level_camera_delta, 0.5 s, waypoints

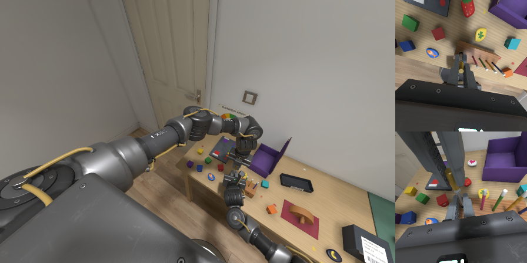R 214 721 381, 26 50 83, 95 0 -30, 11. L 215 655 385, 0 100 0, 87 0 -50, 12. Base. Camera 827, 0 70 71, 100 0 0

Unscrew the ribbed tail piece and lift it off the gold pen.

R500500500500499499495 L500490500500500500495 B500500500
